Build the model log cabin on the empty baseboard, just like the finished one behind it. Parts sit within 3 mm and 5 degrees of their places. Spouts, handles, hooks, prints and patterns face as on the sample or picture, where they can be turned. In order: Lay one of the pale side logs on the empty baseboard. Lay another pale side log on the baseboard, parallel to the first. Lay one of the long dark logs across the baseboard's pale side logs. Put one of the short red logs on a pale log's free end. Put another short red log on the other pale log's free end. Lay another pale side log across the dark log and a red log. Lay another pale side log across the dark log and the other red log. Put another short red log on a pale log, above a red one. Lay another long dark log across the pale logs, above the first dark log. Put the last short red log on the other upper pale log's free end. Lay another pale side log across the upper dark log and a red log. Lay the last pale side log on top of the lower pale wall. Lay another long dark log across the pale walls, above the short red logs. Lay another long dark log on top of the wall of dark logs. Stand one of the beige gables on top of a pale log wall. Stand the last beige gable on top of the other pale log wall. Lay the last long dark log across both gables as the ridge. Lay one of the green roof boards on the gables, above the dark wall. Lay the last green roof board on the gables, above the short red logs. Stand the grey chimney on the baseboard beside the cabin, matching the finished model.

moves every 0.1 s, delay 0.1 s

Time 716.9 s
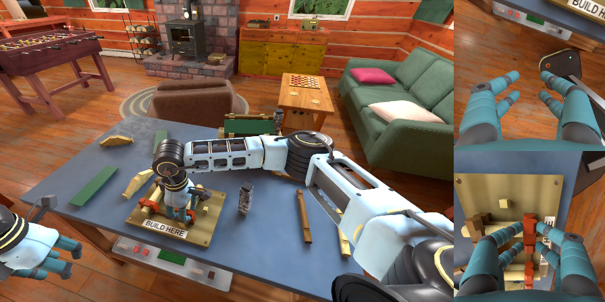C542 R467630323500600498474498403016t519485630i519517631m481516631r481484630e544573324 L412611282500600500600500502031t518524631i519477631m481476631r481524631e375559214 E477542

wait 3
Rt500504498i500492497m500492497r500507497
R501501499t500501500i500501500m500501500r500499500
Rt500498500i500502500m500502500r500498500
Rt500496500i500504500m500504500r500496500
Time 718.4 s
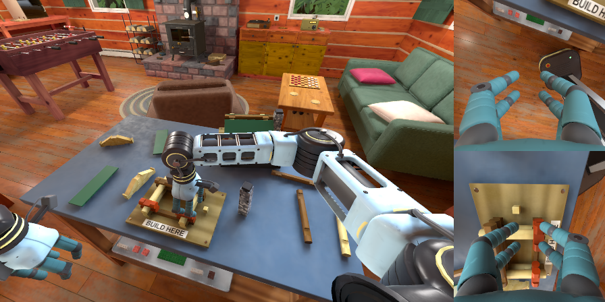C542 R476625329499600499475498403031t519477630i519524631m481524631r481477631e555570325 L412611282500600500600500502031t518524631i519477631m481476631r481524631e375559214 E477542

R551484539500490499500
R551484540500486499500
R550484541500483499500
R550484540501481500500
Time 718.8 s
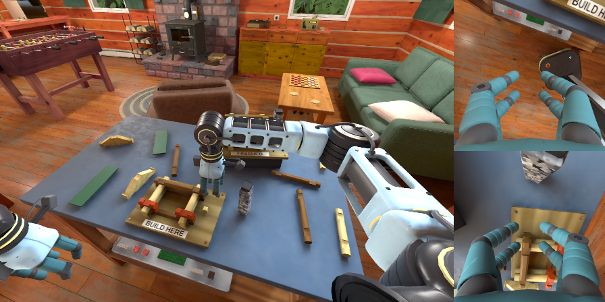C542 R494620343499600498488498401031t519477630i519524631m481524631r481477631e569566324 L411611282500600500600500502031t518524631i519477631m481476631r481524631e375559214 E477542

R551485538501480500500
R554487535501479500500
R556490531501478499500e530489488
R558494526501477499500e530492486
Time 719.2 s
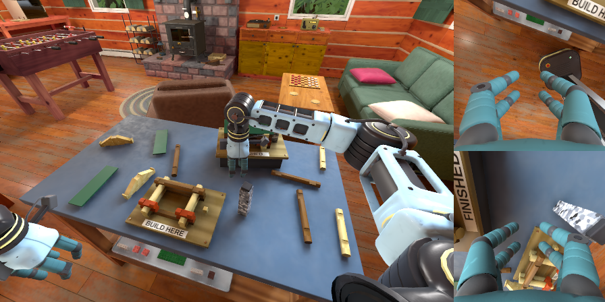C542 R512615357499600499513499401031t519477630i519524631m481524631r481477631e581563320 L411611282500600500600500502031t518524631i519477631m481476631r481524631e375559214 E477542

R558497520500477500500e529494485
R559501516500477500500
R560503513501477500500
R560506511501477499500
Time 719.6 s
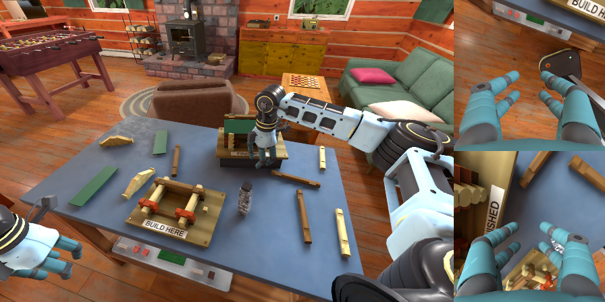C542 R533614365499600499541499409031t519477630i519524631m481524631r481477631e592561313 L411611282500600500600500502031t518524631i519477631m481476631r481524631e375559214 E477542

R561508510501477499500
R561509511500477499500
R561511513500477500500
R561513515500477500500
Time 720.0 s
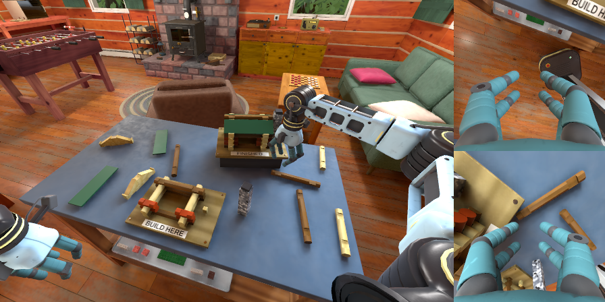C542 R555617369499600499565500424031t519477630i519524631m481524631r481477631e600561307 L411611282500600500600500502031t518524631i519477631m481476631r481524631e375559214 E477542

R561516518501478499500
R560518519501478499500
R559519521501479499500
R557519522501480500500
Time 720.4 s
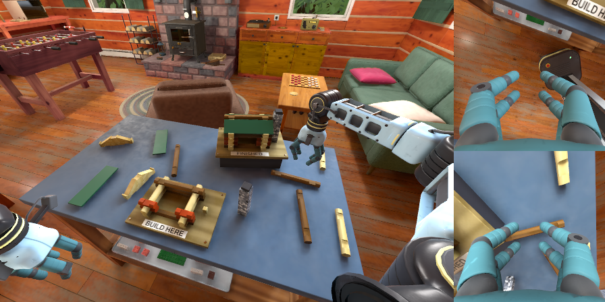C542 R577623376500600499583500445031t519477630i519524631m481524631r481477631e602562305 L411611282500600500600500502031t518524631i519477631m481476631r481524631e375559214 E477542

R554517521501482500500
R549514519501485499500
R538509514501490499500
R526506509
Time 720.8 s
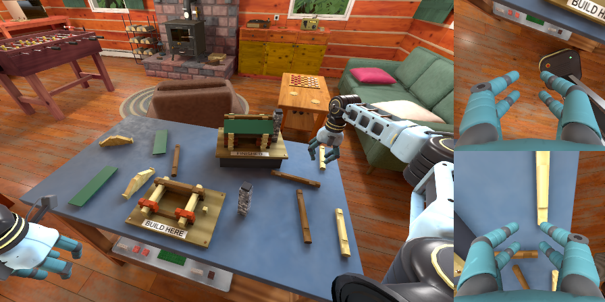C542 R596630384499600499593500464031t519477630i519524631m481524631r481477631e597565309 L411611282500600500600500502031t518524631i519477631m481476631r481524631e375559214 E477542

R513503505
R505501502501499499500
hold
hold
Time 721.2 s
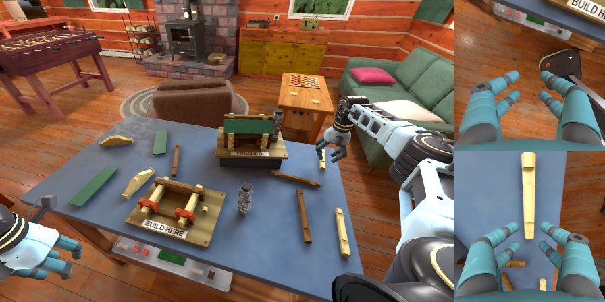C542 R602631386500600499594500466031t519477630i519524631m481524631r481477631e595565310 L411611282500600500600500502031t518524631i519477631m481476631r481524631e375559214 E477542

hold
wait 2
R498498498
hold
R498498498
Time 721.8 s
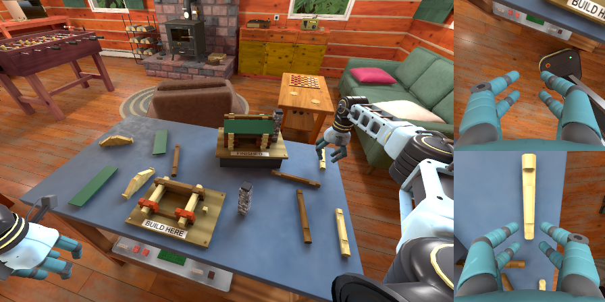C542 R601631386500600500594500467031t519477630i519524631m481524631r481477631e595565310 L411611282500600500600500502031t518524631i519477631m481476631r481524631e375559214 E477542

hold
hold
hold
R500509499
R500518499
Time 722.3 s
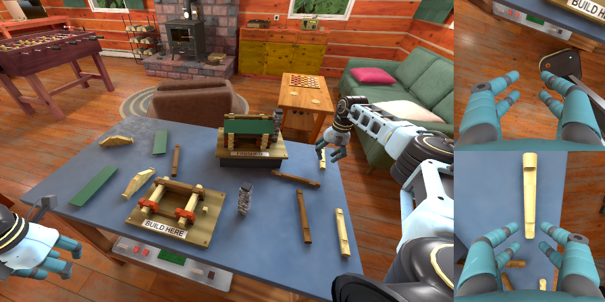C542 R601631386500600500594500467031t519477630i519524631m481524631r481477631e595566310 L411611282500600500600500502031t518524631i519477631m481476631r481524631e375559214 E477542

R501523498
R500522499
R500518499
R499512499
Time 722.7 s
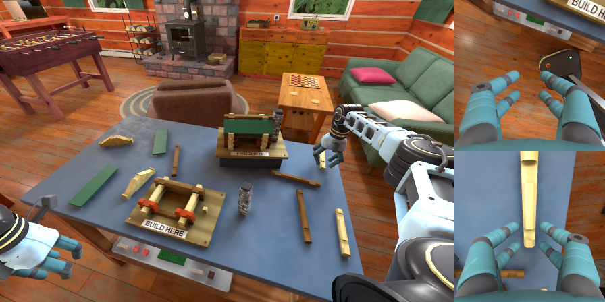C542 R601640386500600499594500466031t519477630i519524631m481524631r481477631e593569311 L411611282500600500600500502031t518524631i519477631m481476631r481524631e375559214 E477542

R500506498
hold
hold
R499499499
R499499499
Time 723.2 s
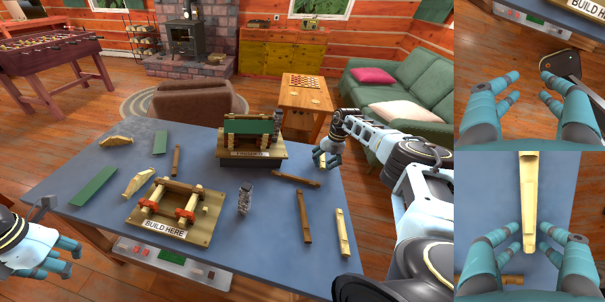C542 R602642386500600500594500467031t519477630i519524631m481524631r481477631e593569312 L411611282500600500600500502031t518524631i519477631m481476631r481524631e375559214 E477542

Rt500504500i500495500m500496500r500504500
hold
R500500499i500495500m500496500
Rt500504500i500495500m500496500r500504500
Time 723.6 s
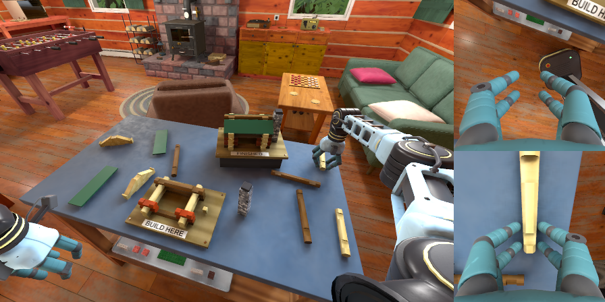C542 R601642386500600500594500467023t519480630i519520631m481520631r481480630e593569312 L411611282500600500600500502031t518524631i519477631m481476631r481524631e375559214 E477542

Ri500495500m500496500
Rt500503500i500495500m500496500r500504500
Rt500499501i500501500m500496501r500501501
R499498498t500501499i500496498m500497499r500503499
R499497498t500506498i500489496m500491497r500509497
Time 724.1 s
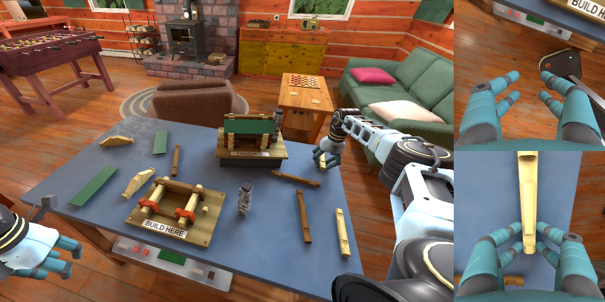C542 R602642386500600500594500467020t519482631i519518631m481517632r481482631e592569312 L411611282500600500600500502031t518524631i519477631m481476631r481524631e375559214 E477542

R496491497t500510496i500483494m500486494r500515494
R491485495t500510497i500484494m500485494r500516494
R479482489m500486494r500515494
R466482482i500486494
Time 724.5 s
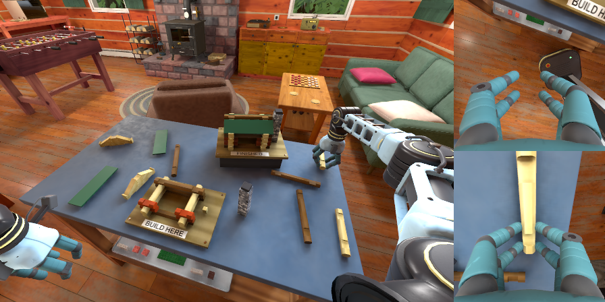C542 R599639385500600500594500467016t519483630i519515631m481516631r481484631e596567309 L411611282500600500600500502031t518524631i519477631m481476631r481524631e375559214 E477542

R454482475e520486484
R448480471
R447475468
R449470466
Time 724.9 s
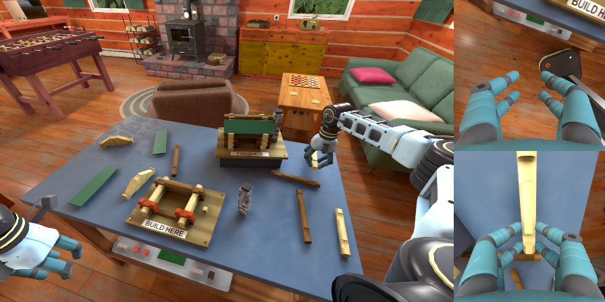C542 R583632377501600500594499467016t519483630i519515631m481516631r481484631e603563303 L411611282500600500600500502031t518524631i519477631m481476631r481524631e375559214 E477542

R452465465500499501500
R454463465
R451466468
R446471471499499501500
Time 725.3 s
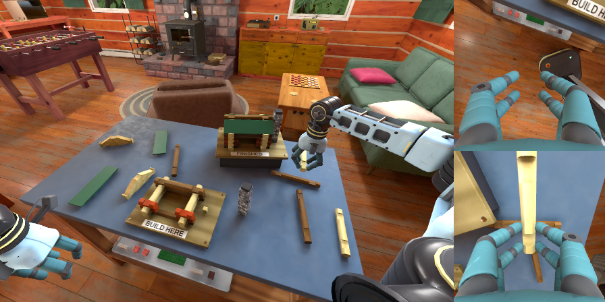C542 R566620365500600501595500467016t519483630i519515631m481516631r481484631e606560299 L411611282500600500600500502031t518524631i519477631m481476631r481524631e375559215 E477542

R440479476
R437486480499499500500
R434492484499499500500
R433496486e467502531
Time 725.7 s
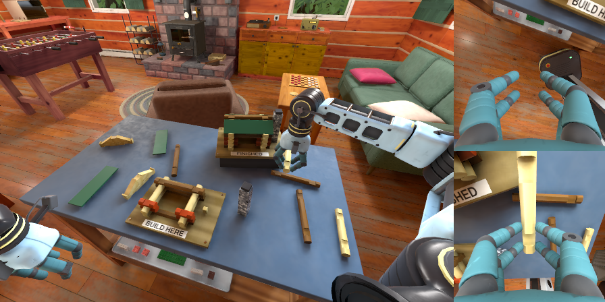C542 R545613357501600501595500468016t519483630i519515631m481516630r481484631e600561307 L411611282500600500600500502031t518524631i519477631m481476631r481524631e375559215 E477542

R433499488499499501500
R434500490500499501500
R434502490
R434504489500499501500
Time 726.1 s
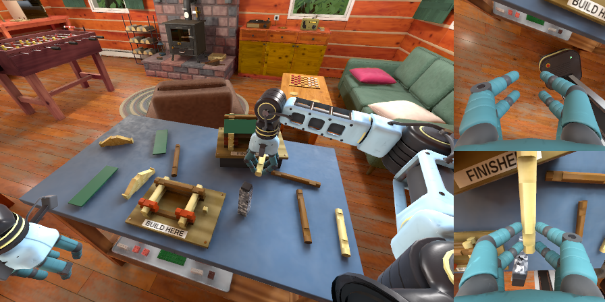C542 R521613353501600500595499469016t519483630i519515631m481516630r481484631e586562317 L411611282500600500600500502031t518524631i519477631m481476631r481524631e375559214 E477542

R434505488500499501500
R434505487
R434506486501499501500
R435507485501499501500
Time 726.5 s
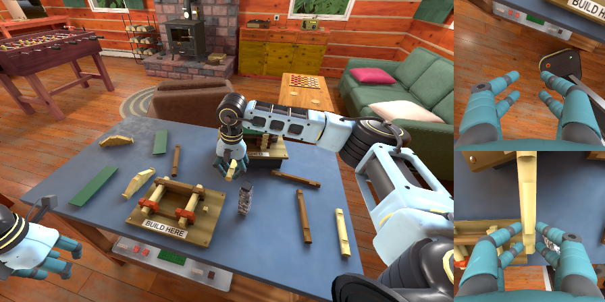C542 R497615349501600500595499470016t519483630i519515631m481516630r481484631e566564324 L411611282500600500600500502031t518524631i519477631m481476631r481524631e375559214 E477542

R436508483
R437508481500499501500
R437508480
R437507480501499501500
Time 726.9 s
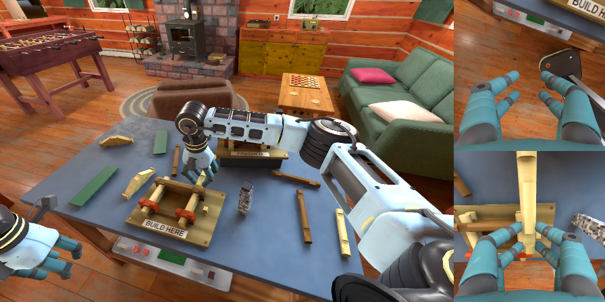C542 R474618343501600499596499471016t519483630i519515631m481516630r481484631e545566325 L412611282500600500600500502031t518524631i519477631m481476631r481524631e375559214 E477542

R437505480501499501500
R437502480501499501500
R441500482
R447499484
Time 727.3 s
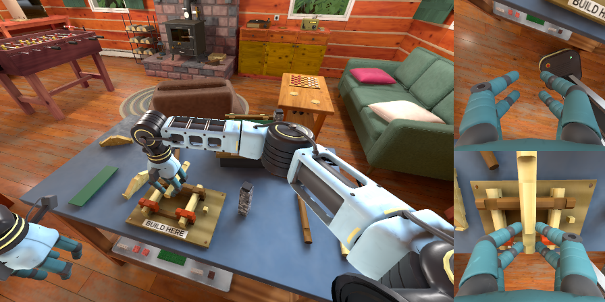C542 R450619336501600500596499473016t519483630i519515631m481516630r481484631e522565319 L412611282500600500600500502031t518524631i519477631m481476631r481524631e375559214 E477542

R460502489
R474505492
R487505497
hold
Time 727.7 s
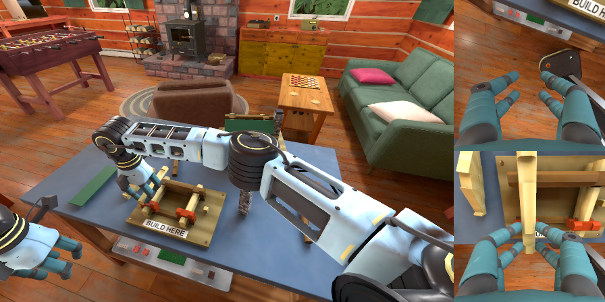C542 R437621332501600500596499473016t519483630i519515631m481516630r481484631e510564311 L412611282500600500600500502031t518524631i519477631m481476631r481524631e376559215 E477542

hold
hold
hold
hold
hold
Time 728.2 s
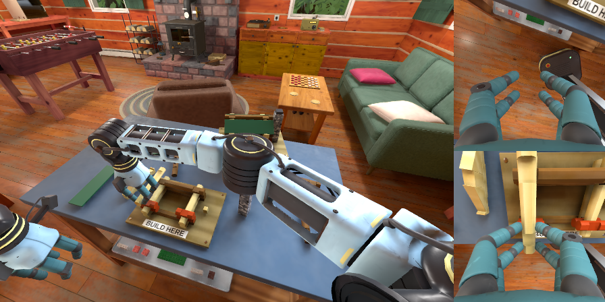C542 R436621332500600500596500473016t519483630i519515631m481516630r481484631e510565311 L412611282500600500600500502031t518524631i519477631m481476631r481524631e375559215 E477542

R504500500
hold
hold
R502499499
Ri500487495
